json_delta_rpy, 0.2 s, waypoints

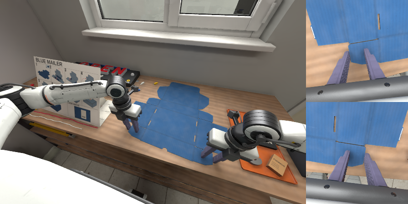R 362 -153 795, 1 9 -100, -7 -99 -9, 38. L 384 214 795, 0 -9 -100, -6 -99 9, 37. Base. Camera 146 25 1275, 67 22 -71, 32 -95 0

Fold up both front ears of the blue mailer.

{"right": {"position": {"x": -0.5, "y": 2.8, "z": -2.5}, "rotation": {"roll": 0.0, "pitch": 0.1, "yaw": 0.4}, "grip": 0.29}, "left": {"position": {"x": -0.6, "y": -3.7, "z": -2.1}, "rotation": {"roll": -1.2, "pitch": 0.1, "yaw": 0.1}}, "base": {"forward": 0.0, "left": 0.1, "turn_left": 0.0}}
